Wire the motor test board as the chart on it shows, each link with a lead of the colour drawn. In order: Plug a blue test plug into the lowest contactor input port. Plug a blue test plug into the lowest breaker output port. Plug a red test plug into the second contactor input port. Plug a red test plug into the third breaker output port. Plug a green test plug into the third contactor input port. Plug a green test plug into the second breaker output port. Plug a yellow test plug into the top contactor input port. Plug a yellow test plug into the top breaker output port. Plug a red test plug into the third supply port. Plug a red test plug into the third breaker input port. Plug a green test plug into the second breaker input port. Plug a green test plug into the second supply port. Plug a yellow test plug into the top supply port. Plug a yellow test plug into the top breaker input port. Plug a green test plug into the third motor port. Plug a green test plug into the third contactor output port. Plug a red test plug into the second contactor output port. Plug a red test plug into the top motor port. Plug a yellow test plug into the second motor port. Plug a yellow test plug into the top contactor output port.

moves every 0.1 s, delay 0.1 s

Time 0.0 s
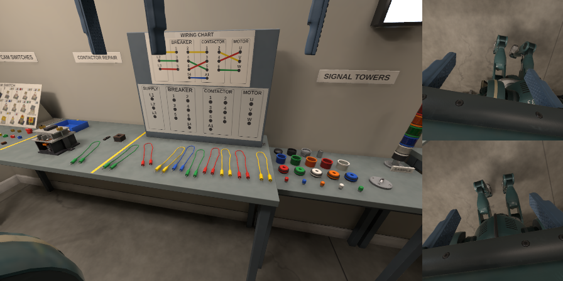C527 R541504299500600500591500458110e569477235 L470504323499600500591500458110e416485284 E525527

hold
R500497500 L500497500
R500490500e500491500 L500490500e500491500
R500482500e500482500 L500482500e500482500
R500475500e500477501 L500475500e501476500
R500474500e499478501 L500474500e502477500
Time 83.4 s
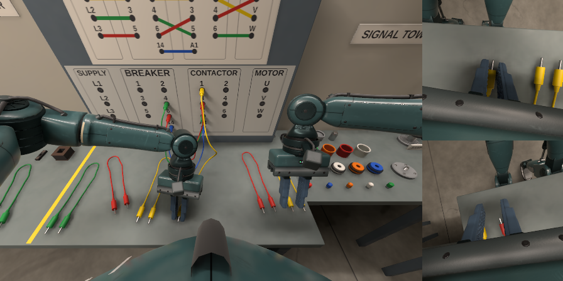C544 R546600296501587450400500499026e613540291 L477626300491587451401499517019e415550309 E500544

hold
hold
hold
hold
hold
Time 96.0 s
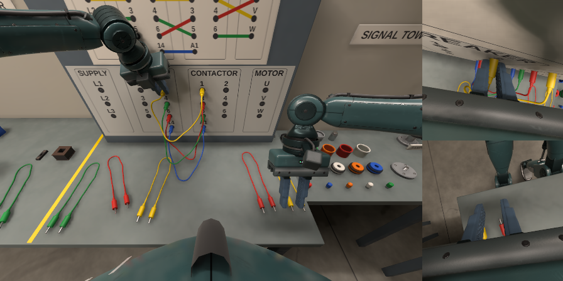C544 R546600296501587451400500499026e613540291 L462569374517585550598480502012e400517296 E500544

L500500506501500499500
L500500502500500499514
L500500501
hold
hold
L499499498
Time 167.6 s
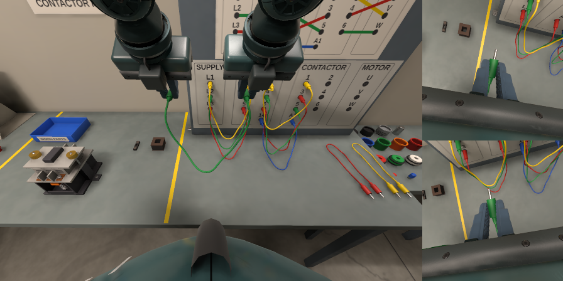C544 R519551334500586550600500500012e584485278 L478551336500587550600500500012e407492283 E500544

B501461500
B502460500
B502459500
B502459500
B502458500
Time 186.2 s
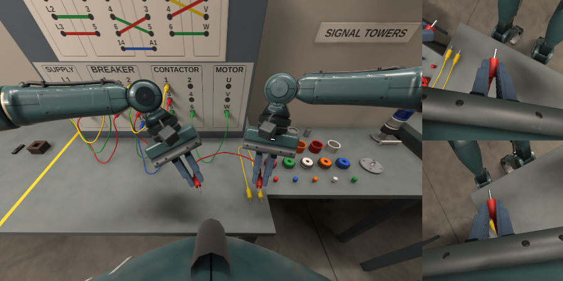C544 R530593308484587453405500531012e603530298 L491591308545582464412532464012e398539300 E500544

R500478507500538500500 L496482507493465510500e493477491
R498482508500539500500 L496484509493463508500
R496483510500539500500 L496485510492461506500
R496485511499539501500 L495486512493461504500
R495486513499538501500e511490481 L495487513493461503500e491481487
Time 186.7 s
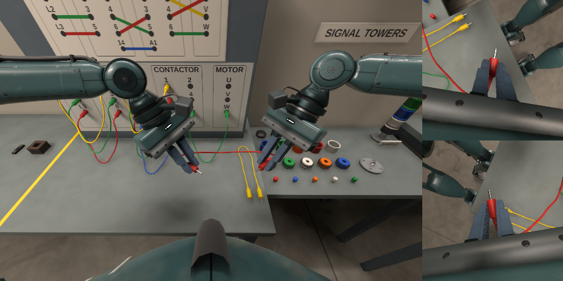C544 R530582311458587474447500585012e616526285 L489582312547586481447511416012e394529295 E500544

R495486514499539500500e507486484 L495489514494461502500e493480487
R494486515500539500500e503484488 L494489515494461501500e494481487
R494487516500539500500e500483491 L493490517495461500500
R493487518500539500500e494479496 L493491519496460499500
R493488519499539501500e488474500 L493493520497460499500
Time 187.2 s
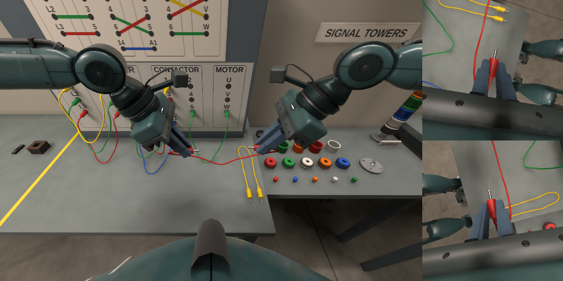C544 R527575319451587507513499599012e619519277 L486576319549587506513499401012e390519288 E500544

R493488520499539501500 L492493521497460499500
R493488522500540501500 L492493523498460498500
R492488524500540500500 L492495525498461498500
R491487527499539500500e461465512 L493495528498462497500
R490487531499538501500e456468514 L495495532498462496500e521483507
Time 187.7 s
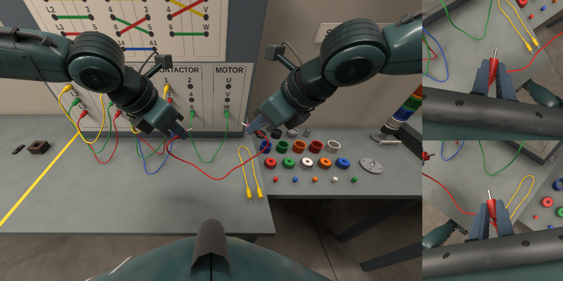C544 R523569330466586538574499567012e609505280 L482573331538587533574494433012e393510286 E500544

R490486536500535501500e454475516 L497497537499464495500e524487511
R489486543500532501500e452483519 L500499543499468494500e526493515
R488490550500527500500e452492522 L503504549499473493500e526501519
R488497553500522500500e454502525 L504510553499478493500e526508522
R490507550500515500500e463511525 L505517550500485495500e524514523
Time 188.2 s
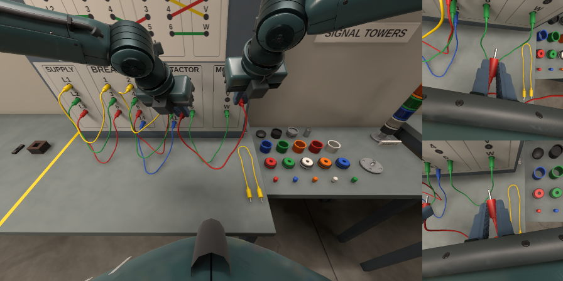C544 R517562350493587550599500514012e585493289 L481572351521586547598484486012e406505293 E500544

R494518543e475517523 L505522542500493497500e520518521
R498521532501502500500 L503522531501498499500
R500516520 L501516520
R500509510 L500509510
L500503504
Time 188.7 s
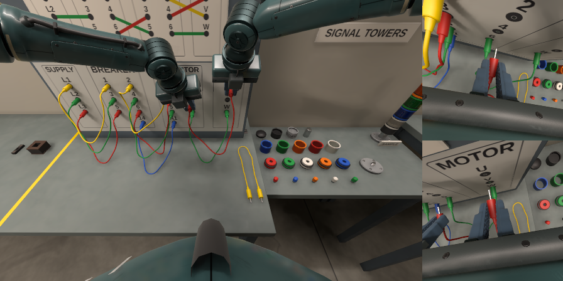C544 R514569369500586550600500500012e572500299 L483582370517585550598480500012e415513302 E500544

hold
R500500500
hold
R500500502 L500500502499500500500
R499501506499500500500 L499499506
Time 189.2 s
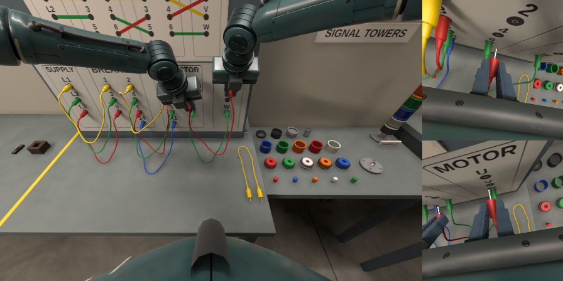C544 R514570370500586551600500500012e572501299 L483583371518585550598480500012e415513303 E500544

R499501510 L499499509499499500500
R500501511499500500500 L500500510
R501500510 L501500510
R500500510 L500500511
R500500511 L500500512
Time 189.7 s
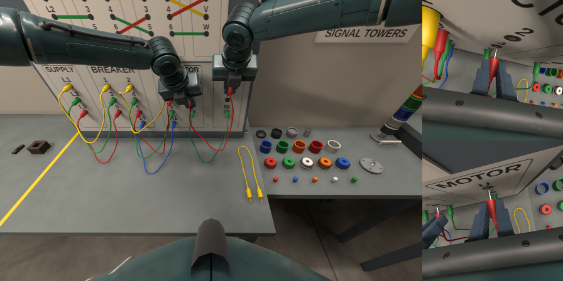C544 R514570375500587549600500500012e571503302 L483582376517585549598480501012e417515304 E500544

R500500513 L500500513
R501500514501500500500 L501500514501500500500
R501500515503500500500 L500500515503500500500
R501500516504500500500 L500500515e506500502
hold
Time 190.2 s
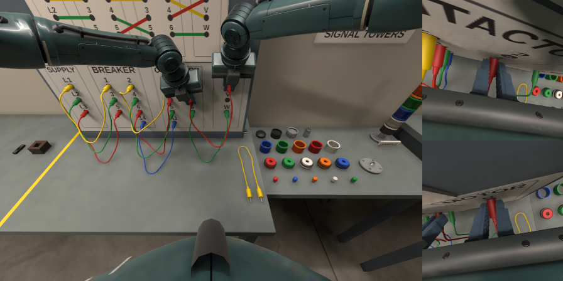C544 R514570380500587550600500500013e569507305 L483583381517585549598480501012e419518307 E500544

hold
hold
R501500506502500501500 L501500506502500499500
R501500502500500501514 L501500502501500499514
Re500496498
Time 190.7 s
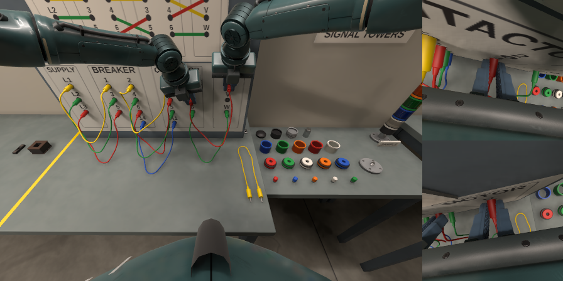C544 R514570380500587549600500500012e568507304 L483582381517586549598480501012e420517306 E500544

R501500502 L500501501500500500500
hold
R499500499 L499499499
R500493493 L498493493
R501485484500499499500 L496485484500501501500
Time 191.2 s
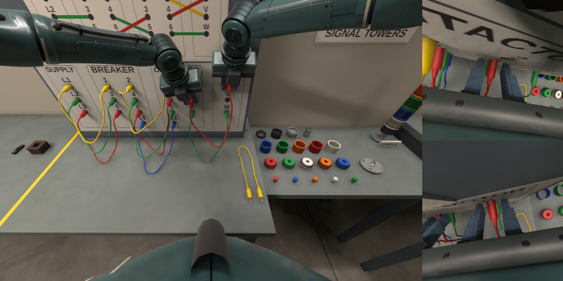C544 R514570380500587549600500500026e568506303 L483582380517585549598480501026e419517305 E500544

R502478467500497500500 L495479467500503503500
R504478452500494500500e527475475 L495479453500506504500e479476479
R506485444500488500500e536478472 L495485445501512505500e474479476
R507495444500481500500e541488473 L496493444501519506500e472488477
R507505450500473500500e546501478 L497502449501527506500e470499481
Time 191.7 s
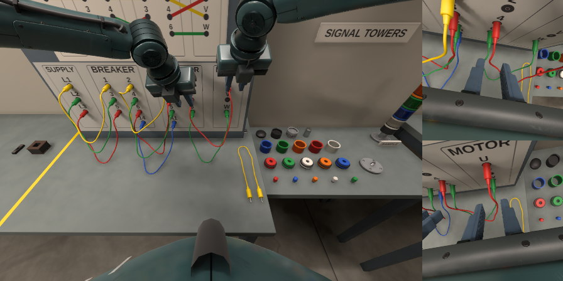C544 R516561359494587550599500513026e579496294 L480573360518586548598486488026e410508297 E500544

R507511456500468500500e547512483 L499507455500532505500e471507484
R506515461500465500500e545521487 L500511460501535504500e472513487
R506518464500464500500e541527489 L500513463501536504500e474517489
R505519468499464500500e536530491 L501514467501537503500e478519491
R505519470499463500500e530531493 L502513469501537502500e481520493
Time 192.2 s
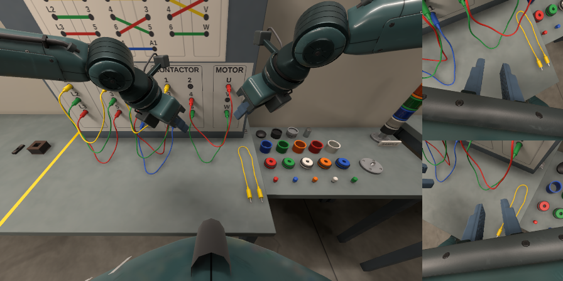C544 R519567338467586538575500566026e602503285 L480577338536587535576494435026e395511289 E500544

R504520471500463500500 L502514470502538502500e483521495
R504520472501463500500 L502514471502538501500e488521498
R503521473500462499500 L502515472501538501500e492521501
R503520475500461499500 L502515474501538501500e496520504
R502521475500461499500 L502515475501539500500e500518507
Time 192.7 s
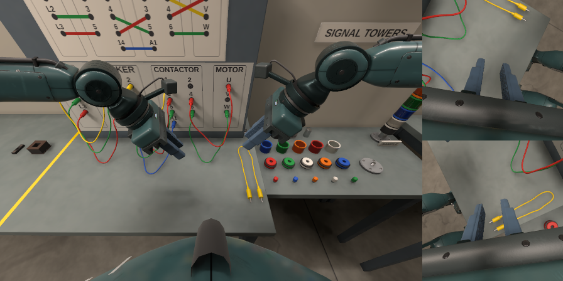C544 R521577323451587509519500598026e614518283 L481584323549587508520498402026e388522287 E500544

R502521475501461500500 L503515475501539500500
R501521477501462500500 L504515476500539500500
R501521477500462500500 L504515476500539500500
R501522478500461500500e486512518 L503515477500539500500e517512518
R501522479500461500500e483510519 L503516478500539500500e520509519
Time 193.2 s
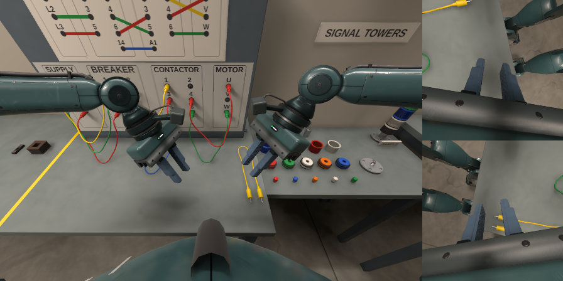C544 R522588310456586475452500588026e613528288 L483592310544587476452499412026e391531293 E500544

R501522481501462500500e480510520 L503516481500538500500e524509520
R501523483501462500500e478512521 L503517483500538500500e526511520
R501524486501461500500e475511522 L502518486500538500500e530511520
R502524490500462500500e472511521 L502519489500538500500e531512520
R502523495500467500500 L502519496500533500500e531512517
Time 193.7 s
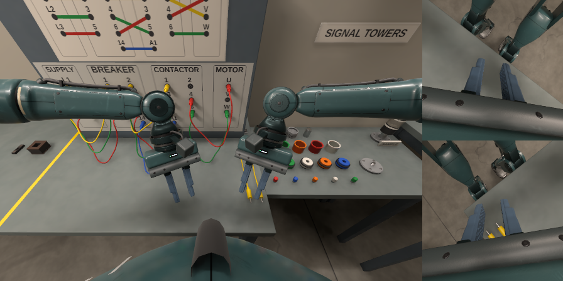C544 R523600302481587453407500536026e603534299 L484601301519587453407500462026e403536303 E500544

R501520500500473500500 L501517501500527500500e527508513
R501515503501481500500 L500513504500519500500
R500510505501488500500 L500509505500512500500
R500504504 L500504504500505500500
hold
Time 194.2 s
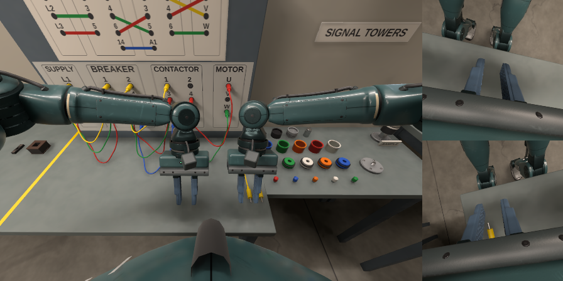C544 R523608302500587450400499500026e592538306 L485608302500586450400500499026e415540309 E500544

hold
R500500500500500500500
L500500500
hold
B498495500
B496487500
B493478500
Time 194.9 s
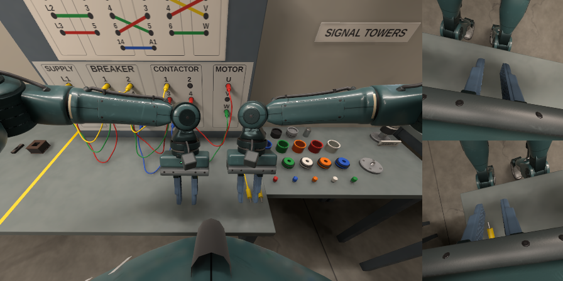C544 R524608303500586450400500499026e591539306 L485608302500586450400500499026e416540309 E500544

B492473500
B492473500
B493477500
B495484500
hold
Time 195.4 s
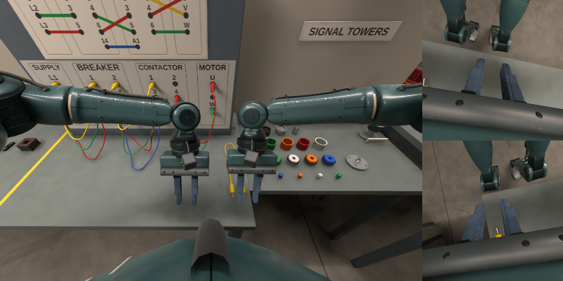C544 R523608303500587450400499499026e590539306 L484608302500586450400500499026e415540309 E500544

hold
hold
hold
hold
hold
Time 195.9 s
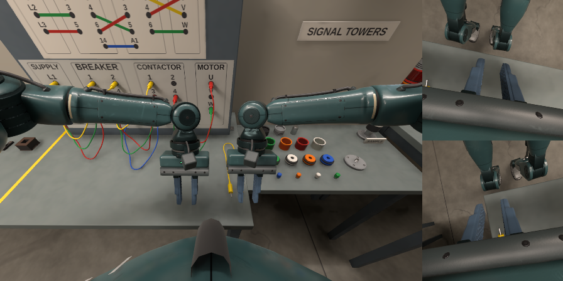C544 R523608303500587450400499499026e592539306 L484608302500586450400500499026e416540309 E500544

hold
R500506501 L500501501
R500514505 L499502502
R499521517 L498504508
R499523528500500499500 L498506514
R499519534e483510507 L499506518
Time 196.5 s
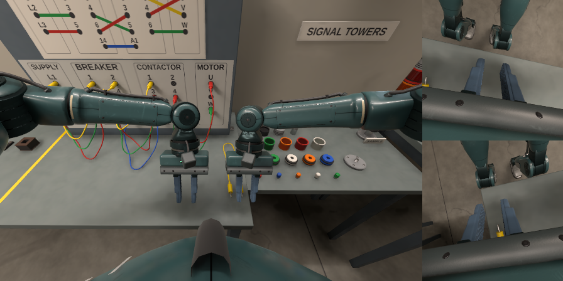C544 R523614307500586450400500499026e590542307 L484609305500586450400500499026e416541309 E500544

R500512533e483506507 L500505517
R500506526 L500503512
R500503516 L500502507
R500500507 L500499504501500500500
R500500502
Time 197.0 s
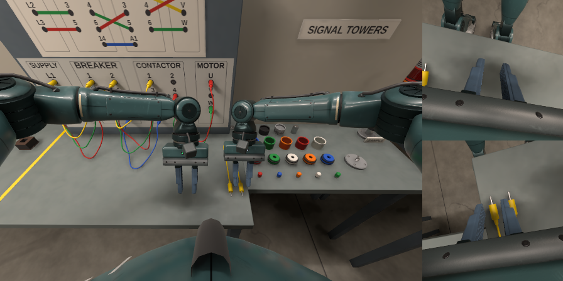C544 R523617320500586450400500499026e583545310 L484610311500586450400500499026e418542310 E500544

hold
R500500500
R500501500
R501506501500499500500
R502511502500498500500
R502516502501498500500
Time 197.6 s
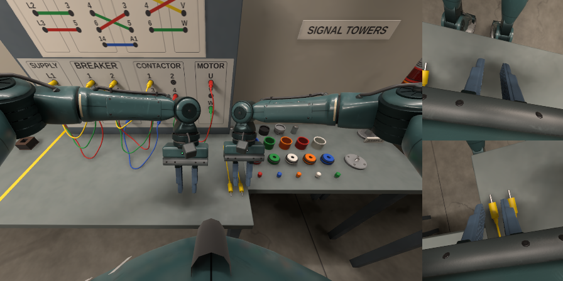C544 R523619321501586450400500499026e582545310 L484610311500587450400500499026e418542310 E500544

R501517502501498500500
R500514501
R500509501
R500504500
hold
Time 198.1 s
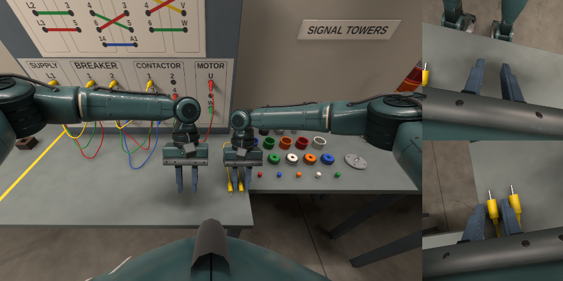C544 R523625321502587450400500496026e581549310 L484610311500587450400500499026e418542310 E500544

hold
R500502500500500500474
hold
hold
hold
hold
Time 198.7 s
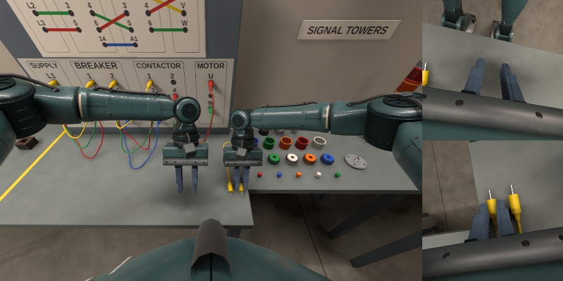C544 R523625322502587450400500496012e581549310 L484610311500587450400500499026e418542310 E500544

hold
R501496499500500502500 L501501500
R503486500500500505500 L503501500
R507478501499500512500e525491491 L507502500
R513478501499499521500e538497484 L513503500
R518483502499498529500e546507477 L521506501
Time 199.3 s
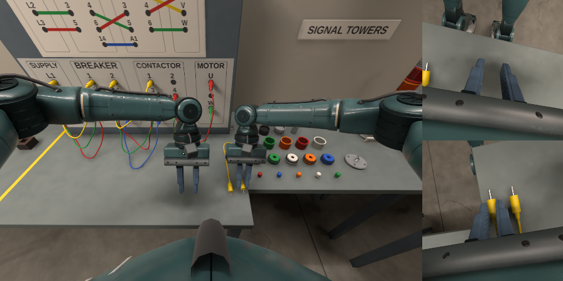C544 R525620321495587450400492496012e586548308 L485610311500587450400500499026e419543310 E500544

R520489501498498532500e545514473 L530508500500499500500
R519493502498498531500 L540510500
R518495502498498529500 L551513500500498500500e548512507
R515497501499499523500 L552512507e552510504
R508499500499499513500 L542509517
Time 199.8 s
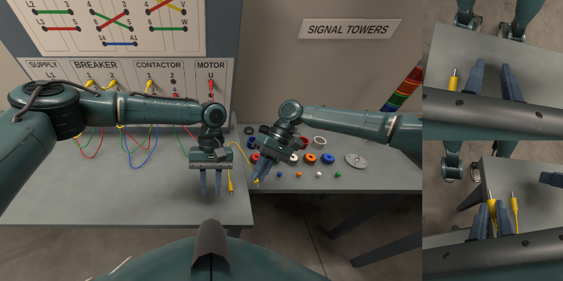C544 R534614322454571447418443494012e606554296 L503614311501586450400500498026e435546314 E500544

R502499500e502507496 L526506524501499499500
R500500500500500501500 L511505523
L503502516
R500500500500500500500
R499500500
